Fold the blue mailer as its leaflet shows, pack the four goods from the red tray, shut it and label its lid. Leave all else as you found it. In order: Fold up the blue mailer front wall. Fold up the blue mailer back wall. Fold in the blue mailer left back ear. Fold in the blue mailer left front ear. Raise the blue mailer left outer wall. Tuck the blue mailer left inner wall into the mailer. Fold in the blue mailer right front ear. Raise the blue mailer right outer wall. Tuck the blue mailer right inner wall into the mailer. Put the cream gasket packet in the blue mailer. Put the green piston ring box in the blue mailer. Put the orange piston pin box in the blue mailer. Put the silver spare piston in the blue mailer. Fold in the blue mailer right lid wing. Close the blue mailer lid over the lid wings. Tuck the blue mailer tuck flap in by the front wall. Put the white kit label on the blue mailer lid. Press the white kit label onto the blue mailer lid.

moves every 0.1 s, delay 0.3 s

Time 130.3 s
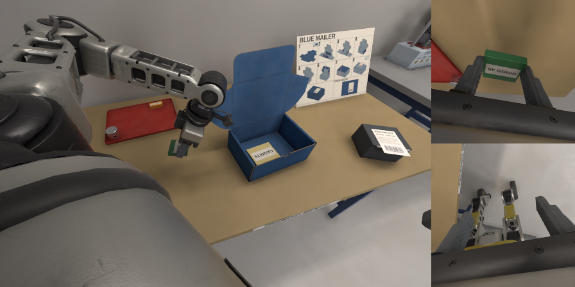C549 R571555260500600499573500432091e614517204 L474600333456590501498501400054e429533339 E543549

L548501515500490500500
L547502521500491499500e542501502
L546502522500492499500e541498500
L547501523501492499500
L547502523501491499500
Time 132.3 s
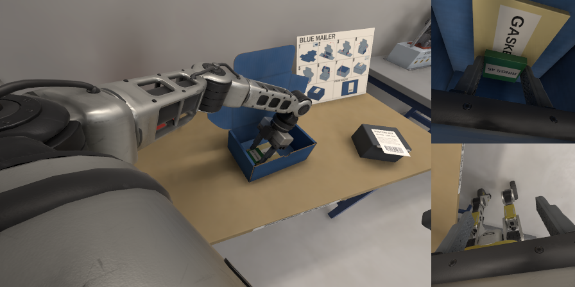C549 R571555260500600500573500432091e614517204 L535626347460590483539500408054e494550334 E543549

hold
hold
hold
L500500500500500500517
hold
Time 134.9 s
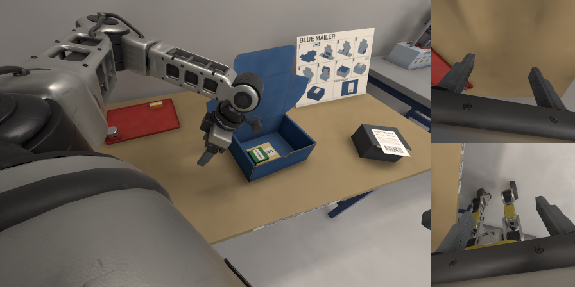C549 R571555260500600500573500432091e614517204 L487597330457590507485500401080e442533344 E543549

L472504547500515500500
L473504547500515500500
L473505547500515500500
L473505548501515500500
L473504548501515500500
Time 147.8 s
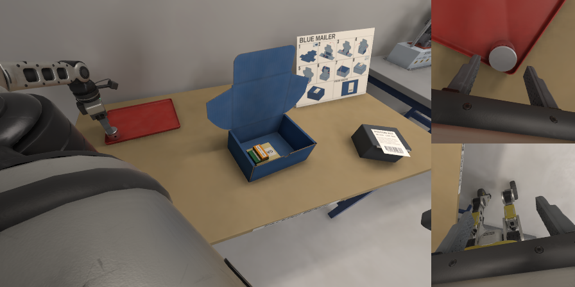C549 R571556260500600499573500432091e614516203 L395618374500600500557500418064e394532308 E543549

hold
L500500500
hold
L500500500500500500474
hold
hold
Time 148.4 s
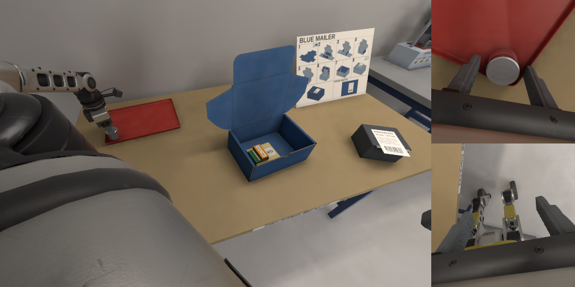C549 R571556260500600500573500432091e614517204 L395625375500600500557500418064e397533313 E543549

hold
L500498500
L500488500
L503476499e491502485
L514471492e488499480
L527471485500501500500e488496479
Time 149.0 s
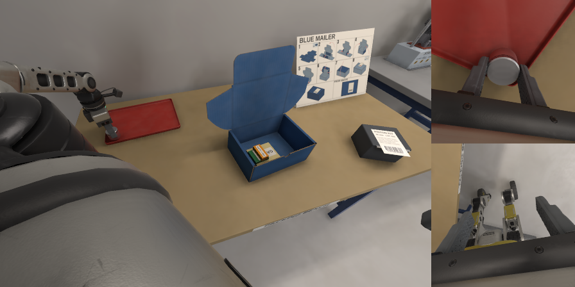C549 R571556260500600499573500432091e614516204 L395625374500600500557500418043e397533312 E543549

L537479479e490496481
L543487477500502500500e493496486
L546491476e496498491
L546492475499502499500e497500493
L546491475499502499500
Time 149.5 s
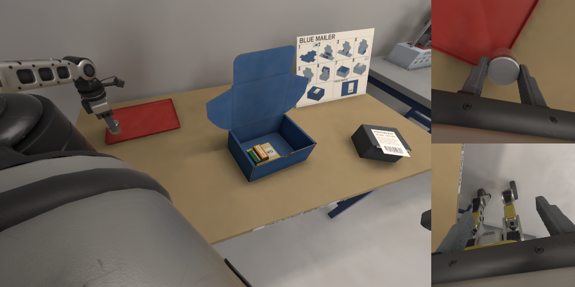C549 R571556260500600499573500432091e614516204 L406611369500600500556501417043e391532302 E543549

L546491475
L546492475500502500500
L546492475
L546491475499502499500e507501514
L546491475499502499500e510505518
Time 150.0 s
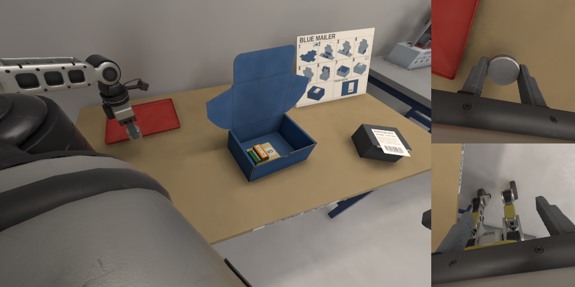C549 R571555260500600499573500432091e614516204 L431606355500600500554500416043e390530299 E543549

L546492475
L545492476500502500500
L545491475
L546491475499502499500
L547491477499502499500
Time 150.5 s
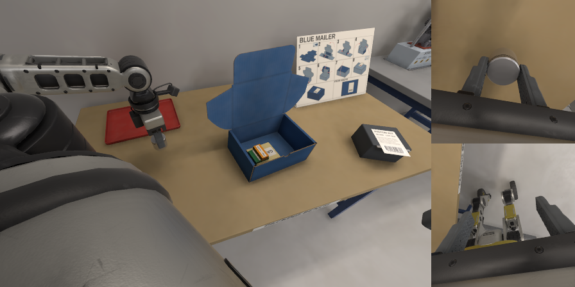C549 R571555260500600499573500432091e614516204 L457601341500600500551500414043e394531308 E543549

L547492479500502500500
L549494488500502500500
L550495499e551497536
L550498510500502499500e551496528
L549499518500502499500e548497522
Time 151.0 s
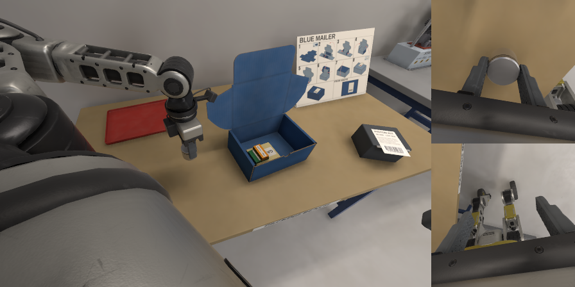C549 R571555260500600499573500432091e614516204 L482597328500600500547501412043e411530328 E543549

L548500522500502499500e547498516
L547500523e546499513
L547500523500502500500e546500509
L547501523500502500500e546500506
L548501524501502499500
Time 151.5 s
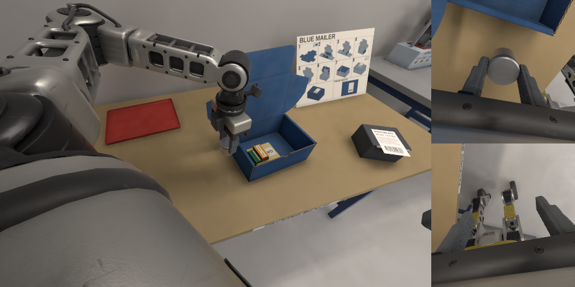C549 R571555260500600499573500432091e614516204 L510595334500600500544500410042e439529343 E543549

L547501523501502499500
L546505523
L543513521501502499500
L531528516
L517542510e523519493
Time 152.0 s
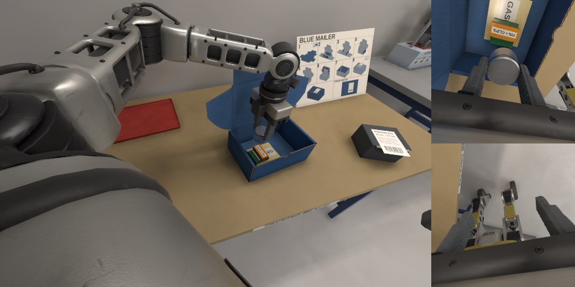C549 R571556260500600499573500432091e614516204 L536596347500600500541500409042e465530346 E543549

L506546505e513520494
L501542502500500500500e509519495
L498532501e505516496
L498521501
L500510501
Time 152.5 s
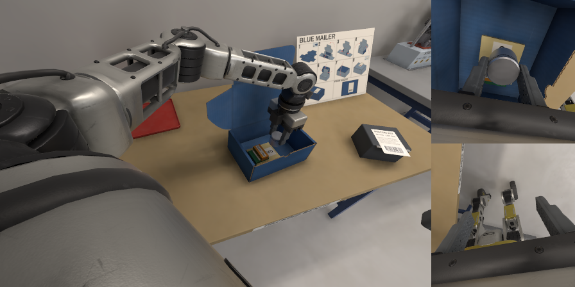C549 R571556260500600499573500432091e614516204 L551613353500600500540500408042e482539342 E543549

hold
hold
L499499500
hold
L500500500500500500518
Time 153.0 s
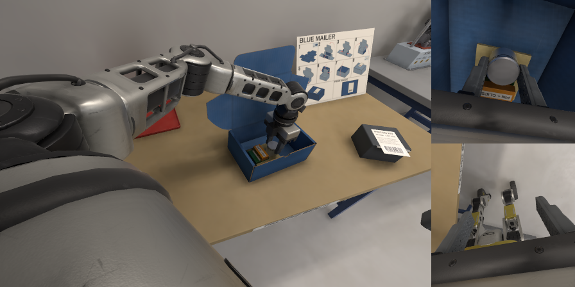C549 R571556260500600499573500432091e614517204 L550623354500600500540500408042e484544340 E543549

L500500500
hold
hold
L500496500
L500478500
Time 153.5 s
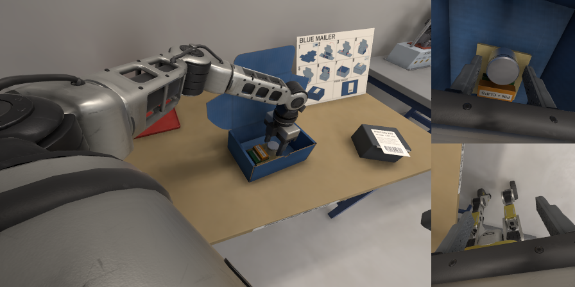C549 R571556260500600500573500432091e614517204 L550623354500600500540500408060e484544340 E543549

L500457500
L499448499
L497448495500500500504e491473506
L492453487500497500500e486472506
L485457478500494501505
L481462470500492500500
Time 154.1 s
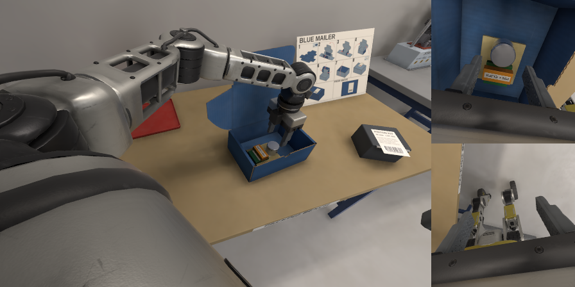C549 R572556260500600500573500432091e614517204 L550607354500600500540500408060e480537343 E543549

L478469465499491500505
L477470464499490501500
L477470464499490501505
L477470463499491500500
L476470463499491500505e487483498
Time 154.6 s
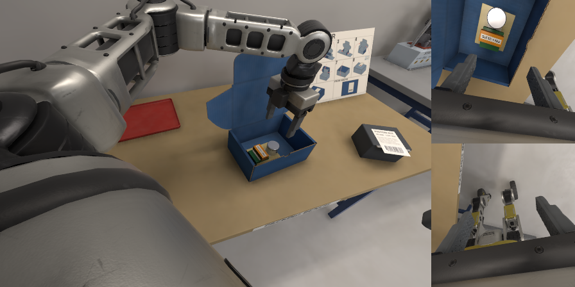C549 R571555260500600499573500432091e614516204 L542584341501600501549500413074e470524345 E543549

L477470463500491501500e489481498
L477471464499491501504e492483497
L479473467499491500500
L482476471499492501500
L487482477499494501500
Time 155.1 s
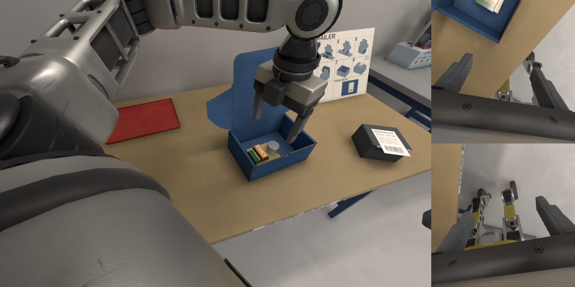C549 R572555260500600499573500432091e614516204 L529567321501600501564500423084e461516345 E543549

L491489484499496500500
L496495492
L499498498499500500503
hold
hold
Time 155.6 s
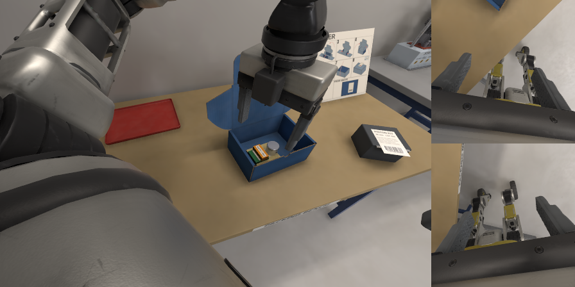C549 R571556260500600499573500432091e614516204 L520556307500600501573500432088e458509343 E543549

hold
hold
B500500496
B500500486
B500500472
L501500500 B500500459
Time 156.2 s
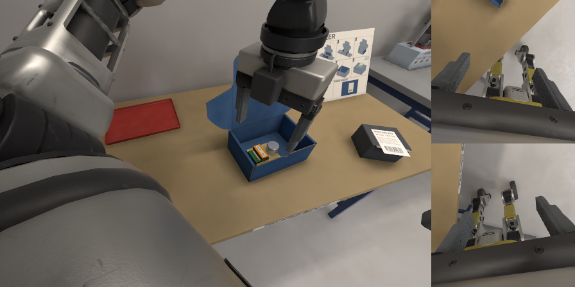C549 R571556260500600499573500432091e614516204 L520556306500600500573500432091e458509343 E543549

R501500499 B500500447
L501500499 B500500438
R500500499 L501500499 B500500432
B500500429
B500500429
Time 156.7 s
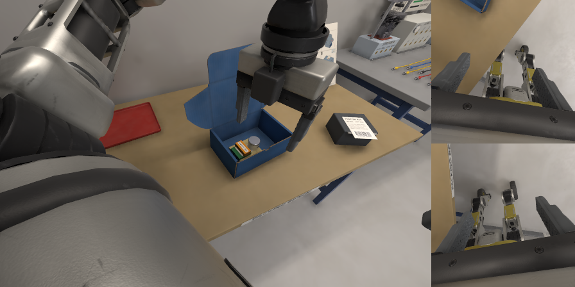C549 R572555260500600499573500432091e614516206 L520556306500600500573499432091e455509342 E543549

B500500432
B500500438
B500500447
B500500459
B500500473
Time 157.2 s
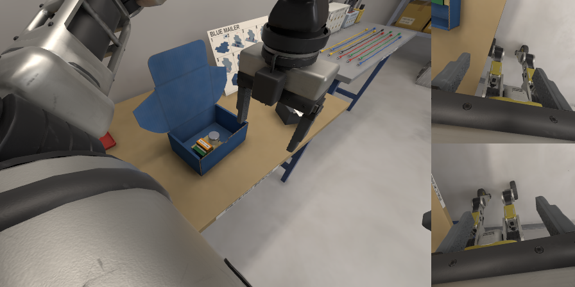C549 R572556259500600500573500432091e614517206 L520556306500600500573500432091e456509342 E543549

B500500487
R499500501 L499500501 B503500497
B510500501
B520500500
B529500499
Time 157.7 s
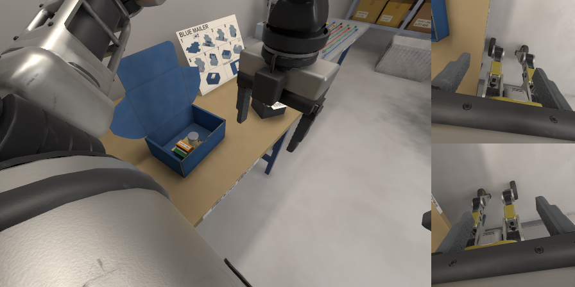C549 R572556260500600500573500432091e614517203 L520556306500600500573500432091e459509343 E543549

B537500500
R501500501 B545500500
B552500500
B557500500
B562500500
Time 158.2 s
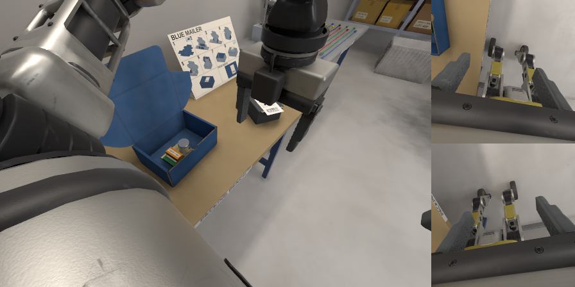C549 R571555260500600500573500432091e612516202 L520555306501600500573500432091e457509342 E543549

B565500499
L500500500 B567500499
B568500500
B568500500
B566500500
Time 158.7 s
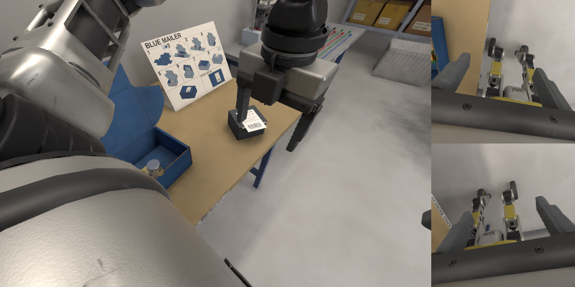C549 R572555260500600500573500432091e611516201 L520556306500600500573500432091e456509340 E543549

B562500500
B558500500
B553500500
B547500500
B540500499
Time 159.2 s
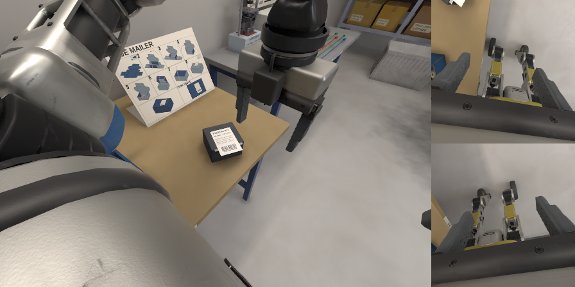C549 R571556260500600499573500432091e612516201 L520556306500600500573500432091e456509341 E543549

B531500499
B523500500
B514500500
B505500501
B500500504
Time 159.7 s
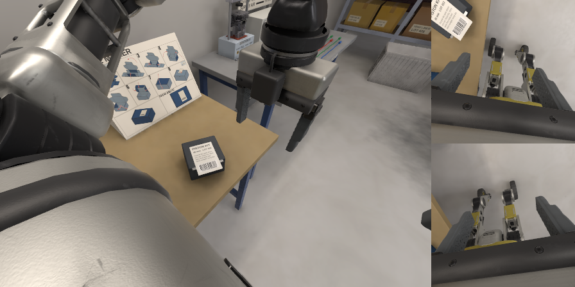C549 R571556260499600499573500432091e613516203 L520556306500600500573500432091e457509342 E543549

B499500509
B499500516
B499500523
B499500529
L499500500 B499500534
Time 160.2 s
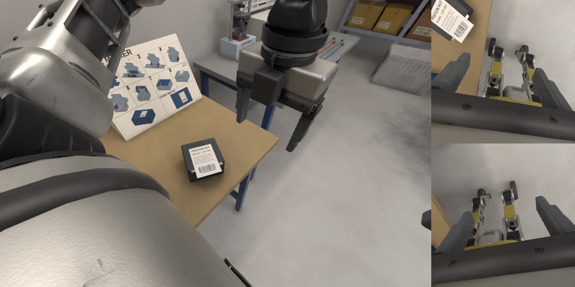C549 R571555260500600500573500432091e614516203 L520555306500600500573500432091e459509344 E543549

B499500540
R500500501 B499500546
B498500551
B498500556
L499500500 B498499561
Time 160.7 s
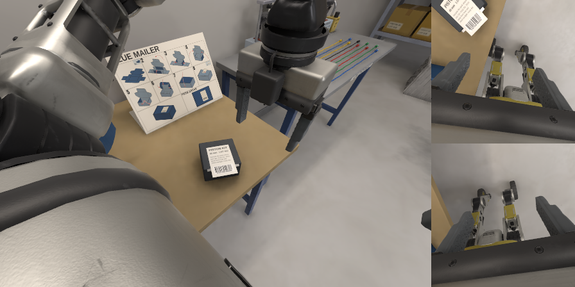C549 R571555260500600499573500432091e613516202 L520556306500600500573500432091e460509344 E543549

B497499565
B497500568
R499500500 B497500572
B497500575
B497500578
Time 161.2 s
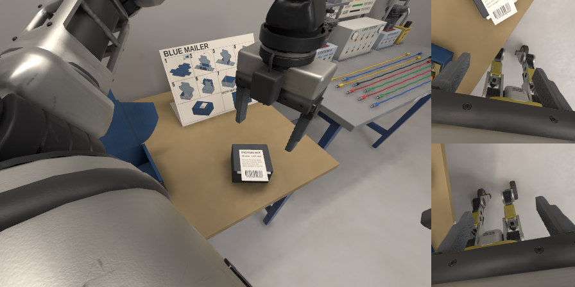C549 R571556260500600499573500432091e613516201 L520556306500600500573500432091e461509344 E543549

B497500580
B497500581
B497500582
B497499584
B497499584
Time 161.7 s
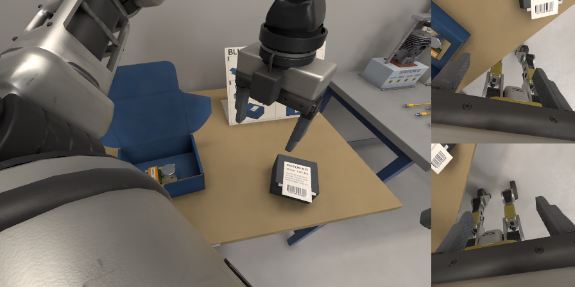C549 R571556260500600499573500432091e613516200 L520556306501600500573499432091e462509344 E543549

B497500583
B497500582
B496500581
B496500580
B497500577
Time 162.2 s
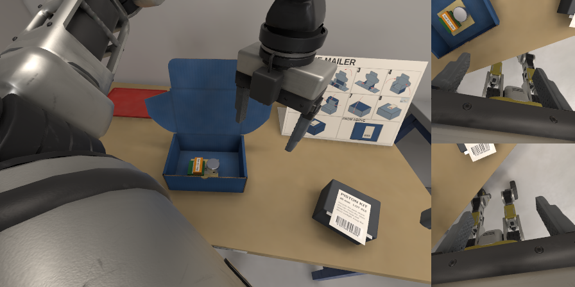C549 R571556260500600499573500432091e613516200 L520556306501600500573499432091e462509344 E543549

B498499574
B498499571
B497500568
B497500564
B498500560
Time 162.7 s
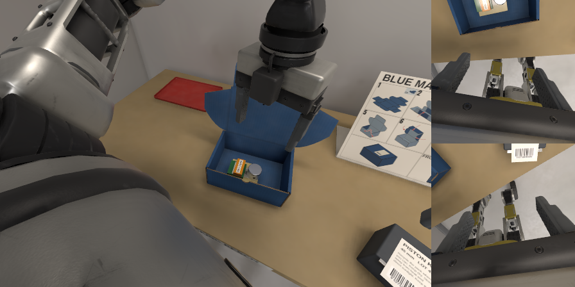C549 R571556260500600499573500432091e613516201 L520556306501600500573499432091e461509344 E543549

B498500555
B498500550
B498500544
B498500539
L501500500 B499500533
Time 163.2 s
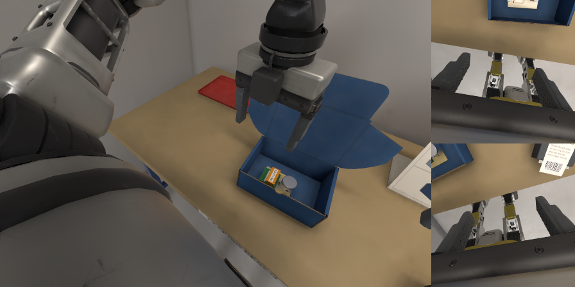C549 R571556260500600499573500432091e613516202 L520556306500600500573499432091e460509344 E543549

B499500527
B499500521
R500500499 B499500515
B500500508
R501500499 L501500499
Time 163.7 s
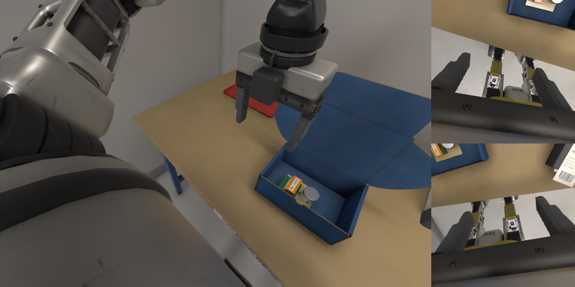C549 R571556260500600499573500432091e614516203 L520556306500600500573499432091e459509343 E543549

hold
hold
hold
hold
E499500
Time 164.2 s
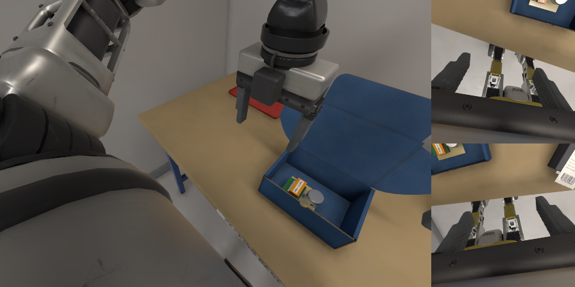C549 R572555260500600500573500432091e614516204 L520556306500600500573500432091e458509343 E543549

E486499
E459497
E426495
E397493
E382492
E384492
E404493
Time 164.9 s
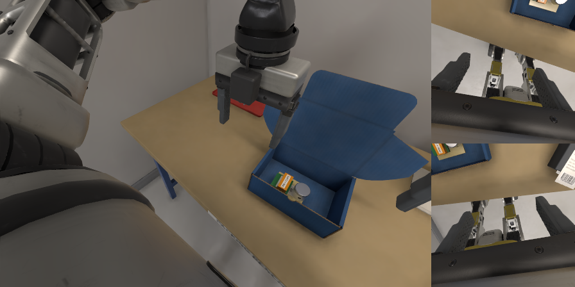C548 R567556270500600499582500443091e617517220 L509556308500600500582500443091e443510336 E534548

E438496
hold
hold
hold
hold
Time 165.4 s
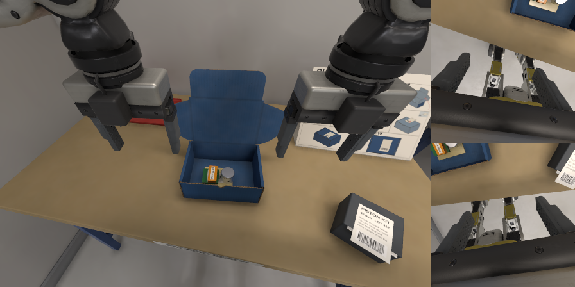C546 R536556300500600499600500495091e605517285 L467556302500600500600500496091e396510290 E502546

hold
hold
R504506508502493502494 L501507505500507500496
R508511515504486504488 L502514510500515500493
R510514518505484505500 L503517512500518500500
R510514519505484505494 L502517512500518500497
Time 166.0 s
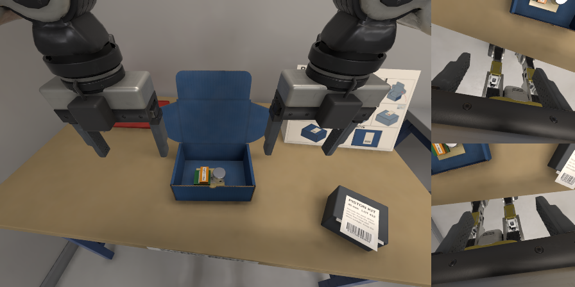C546 R533557302500600500600500501090e602517289 L464557301501600500600499499091e394510286 E500546

R510514519505483505500 L501517512500518500500
R510514519506483505494 L502517512500517500497
R510514519506483505500 L502517512500517500500
R510514518506483505493 L502517512501518500497
R509514518505483505500 L502517512501518500500
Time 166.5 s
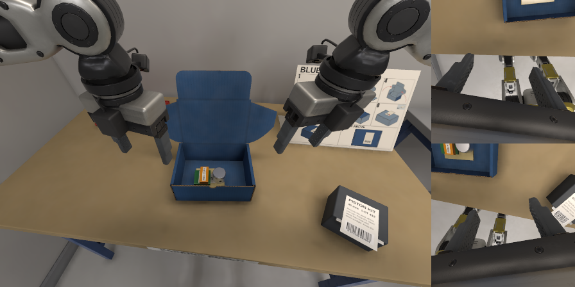C546 R539564312489599507594508532066e610525283 L465566307501600500594499465078e395516289 E500546

R509514518505483505494 L502517512500518500497
R510514519506483505500 L502517512500518500500
R510513518506483505494 L502517512500517500497e504506504
R510513518505483505500 L502517512500517500500e504506504
R510514518505483505494 L502517512501518500497e505506504
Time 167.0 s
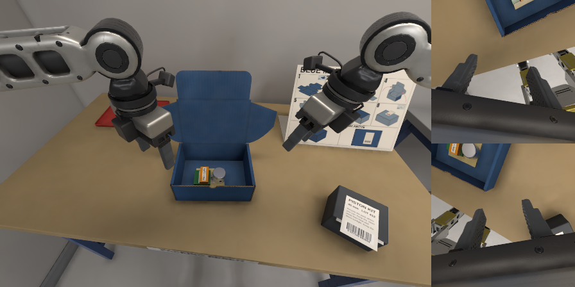C546 R544572322476596511578512561054e615532276 L466576314500600500577499436072e397522292 E500546

R510514517506482505500 L502517512501518500500
R510514517506482505494e501506497 L502516512500518500497
R510513518505483505500e499503501 L502516512500518500500
R509514517505483505494 L502518512500517500497
R509514517506483505500 L502518512500517500500
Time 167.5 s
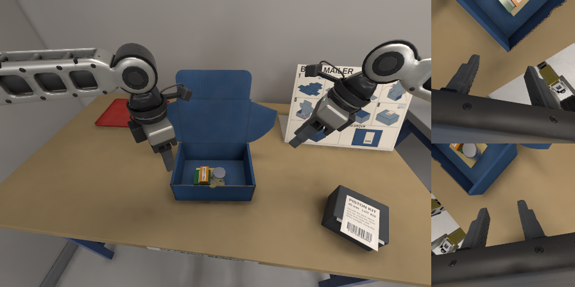C546 R550579332463592511552511585035e617536272 L467585321500600500551500414063e400526294 E500546

R510513517506483505494 L503517512500518500497
R509513517505483505500 L502516512501518500500
R509512519505483505496 L502517512501517500500
R508510524505486504500 L501520510500514500500
R507509530504489503500 L501523507500510500500
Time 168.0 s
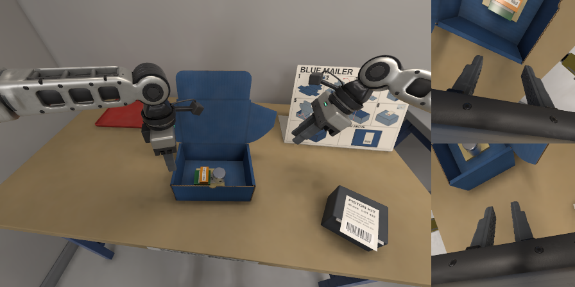C546 R555587342451587506521506598024e616540274 L469595327500600499518499402057e403531297 E500546

R505506539 L501520504500505500500
R502502545501498500500 L500516501
R488500541 L500515500
R471500531 L500515500
R457500517e473496517 L499512499
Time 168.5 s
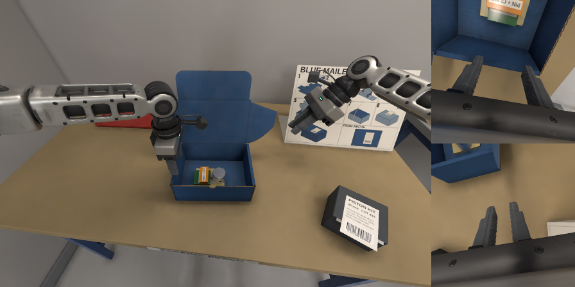C546 R559592359445584500501501600020e605545286 L469605331500600499499499400057e407536299 E500546

R451501504 L499512499500500500500
R465500499
R487500500
hold
hold
